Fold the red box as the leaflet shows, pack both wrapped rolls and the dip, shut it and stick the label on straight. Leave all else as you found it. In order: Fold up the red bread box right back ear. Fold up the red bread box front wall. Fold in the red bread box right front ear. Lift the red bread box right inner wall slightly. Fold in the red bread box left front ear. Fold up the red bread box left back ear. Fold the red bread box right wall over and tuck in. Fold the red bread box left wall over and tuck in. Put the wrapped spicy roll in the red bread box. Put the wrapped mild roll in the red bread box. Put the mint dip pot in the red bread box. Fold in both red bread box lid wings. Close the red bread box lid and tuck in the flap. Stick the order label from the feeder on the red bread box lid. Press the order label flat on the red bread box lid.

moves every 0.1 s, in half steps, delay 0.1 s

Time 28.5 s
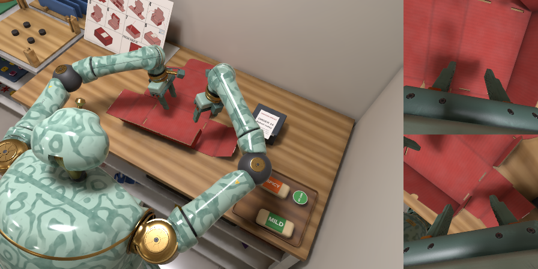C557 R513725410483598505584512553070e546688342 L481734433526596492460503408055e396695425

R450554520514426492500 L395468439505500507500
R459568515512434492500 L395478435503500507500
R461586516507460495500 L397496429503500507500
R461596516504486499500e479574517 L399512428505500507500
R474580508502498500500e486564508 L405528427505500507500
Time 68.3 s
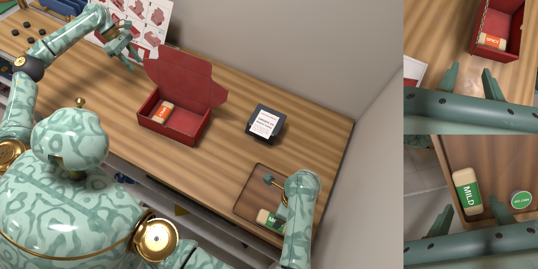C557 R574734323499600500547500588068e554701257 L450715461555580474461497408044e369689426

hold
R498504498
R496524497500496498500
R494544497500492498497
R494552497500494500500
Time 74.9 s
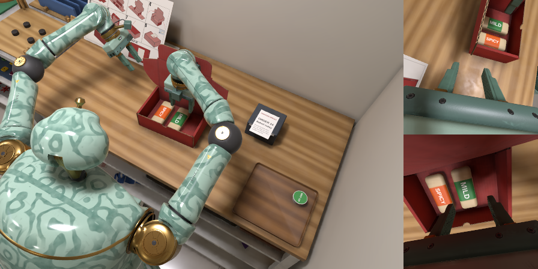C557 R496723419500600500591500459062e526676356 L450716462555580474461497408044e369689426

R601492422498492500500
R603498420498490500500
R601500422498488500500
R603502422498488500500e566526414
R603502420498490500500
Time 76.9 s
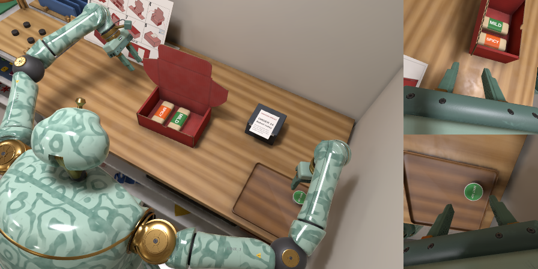C557 R597732344499600500600501492068e563695284 L450716462555580474461497408044e369689426

R500500500500500498500
hold
R500504500
R498530500
R498554500500500500497
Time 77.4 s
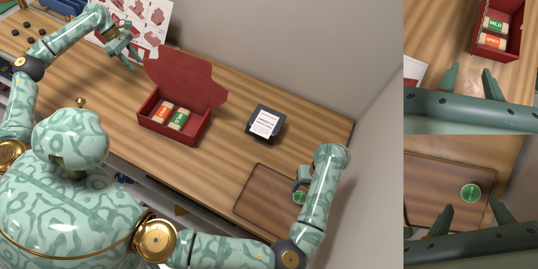C557 R597734344500600500600500492068e563696284 L450715462555580474461497408044e369689426

R500560498
R500552498502500500497
R498538500502500498497
R498526500500500498497
R498512500500500500497
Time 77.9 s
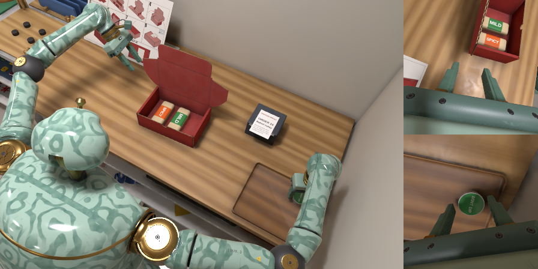C557 R597747344500600500600500492061e562700281 L450715461555580474461497408044e369689426

R500502498500500500497
R500498498500500500497
R498498498500500500497
R498498500500500500497
R500498500500500500497
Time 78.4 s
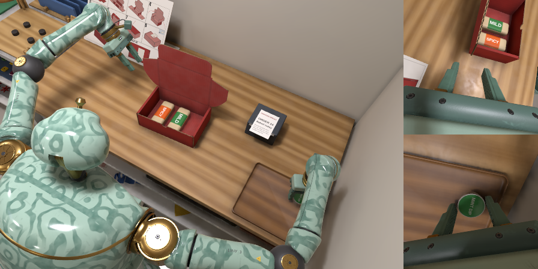C557 R597748344500600500600500492053e562700281 L450715462555580474461497408044e369689426

R500498500500500500497
R500500500500500500497
R498500500500500500497
R498498498500500500497
hold
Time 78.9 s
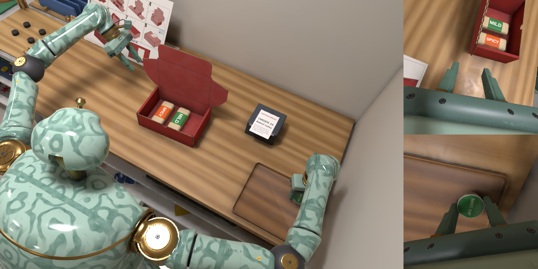C557 R597748344500600500600500492048e563700281 L450716461555580474461497408044e369689426

R500498498502500500497
hold
R500490500500500500497
R498450500
R496404501
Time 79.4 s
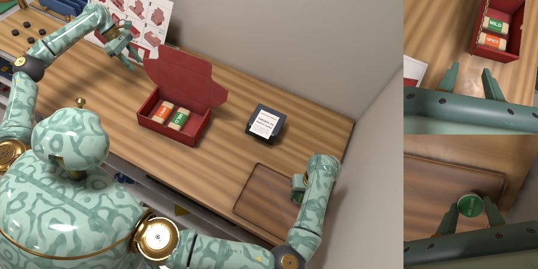C557 R597747344500600500600500492047e562700281 L450716461555580474461497408044e369689426

R486386508500494500497
R474394520500486500500
R448428542500474500500
R422462562498464500500
R408486571498458500500
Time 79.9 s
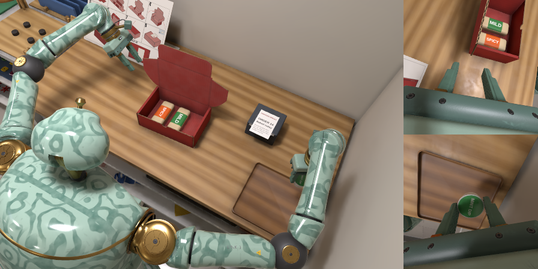C557 R589723351500600501600500506047e563693287 L450715461555580474461497408044e369689426

R406496575500456500500
R404500575500456502500
R406500573500458502500
R406500573502458502500
R406500573502458500500
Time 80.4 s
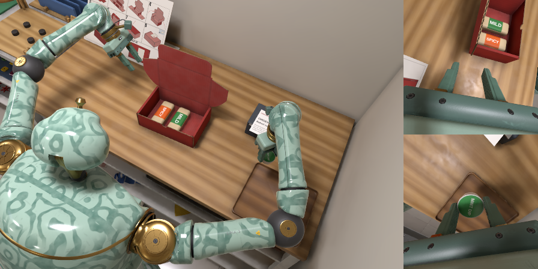C557 R564722370500600500589500545047e562690301 L450716462555580474461497408044e369689426

R406498573500458500500
R406500573500458500500
R406500573502458502500
R406498573502458502500
R406498573500458500500
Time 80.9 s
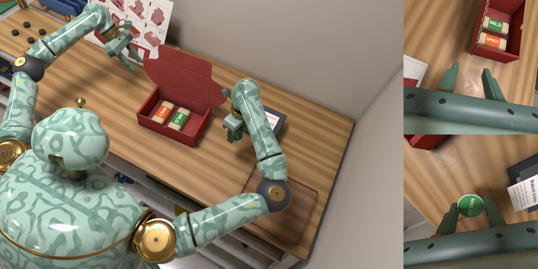C557 R539722390500600500565500576047e557689322 L450716462555580474461497408044e369689426

R407502571500460500500
R405506569502470500500
R402508564502482500500
R401514558502492500500
R406518551
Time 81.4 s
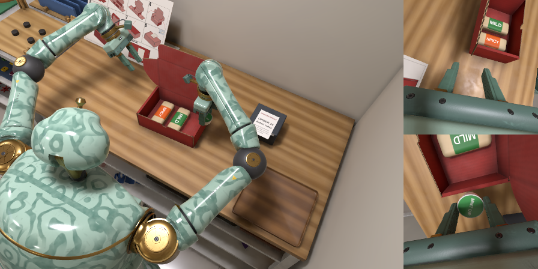C557 R513723409500600499542501591047e544688344 L450716462555580474461497408044e369689426

R440514530502500500500
R478504510
hold
hold
hold
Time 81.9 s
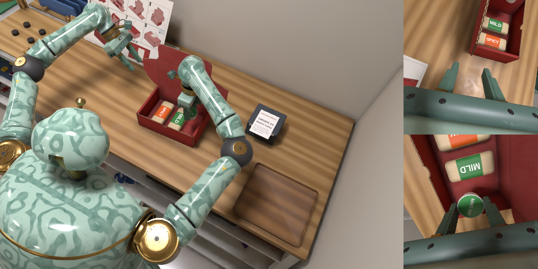C557 R502726414500600500541500591047e535689353 L450715461555580474461497408044e369689426

hold
R502540498
R503582496
R503594496e511574498
R500578498
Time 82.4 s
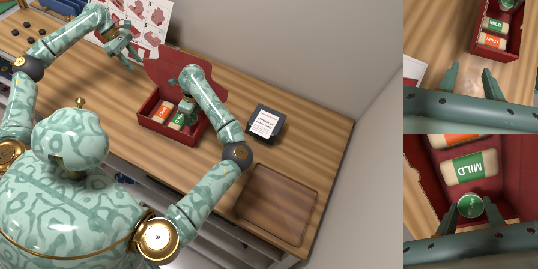C557 R503737414500600500542500591047e537695353 L450716462555580474461497408044e369689426

R498556498
R498536498500500500515
R500516500
hold
hold
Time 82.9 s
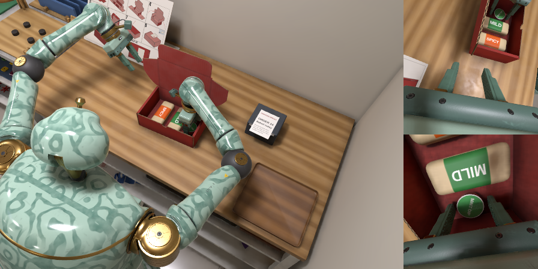C557 R503749414500600500542500591062e538706352 L450716462555580474461497408044e369689426

R498490498
R500452498
R502408498
R509388497505500507500
R519392493507500517497
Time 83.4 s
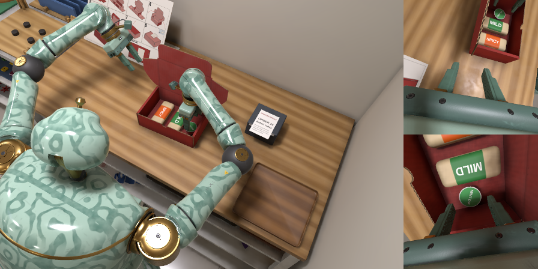C557 R503735414499600500541500591062e537698352 L450715462555580474461497408044e369689426

R551414485511500528500
R581434477516500535497
R598452474518502538500
R602458475518502540497
R601466489518500540500
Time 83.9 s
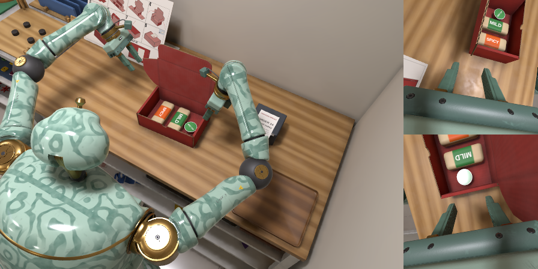C557 R522716410471595513542500591053e548693340 L450716461555580474461497408044e369689426

R596476510518500536497
R569498548515500531500
R540516576512500526497
R514520561507500515500
R502510525503502505497
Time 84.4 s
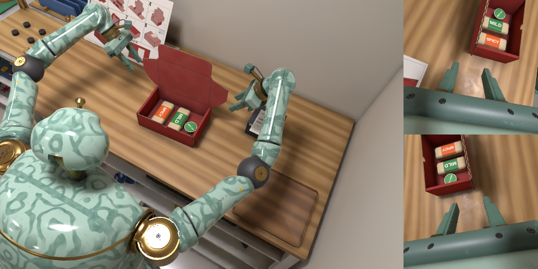C557 R540714420444579525541501591047e548697341 L450716462555580474461497408044e369689426

R500500502500502498500
hold
R494500501 L502500498
R474502508 L524502490502504498500e517518505
R455504515500502498480 L549504476505508497480e531524507
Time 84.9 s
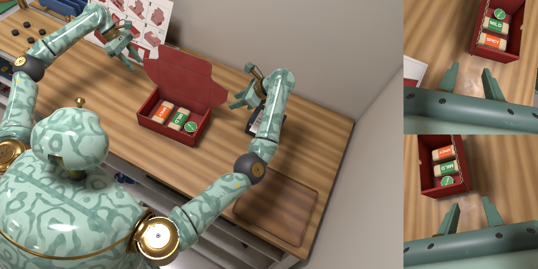C557 R540715421444579526542500591044e545697344 L451716461555580474461497408044e369689426

R450506518 L553506473502506498500
R455504517500502500485 L545502477500502498471
R468500507500512500500 L524500480500486498500
R483498495500530500500 L505500483500468500500
R487496482500554500500 L494498477500444502500
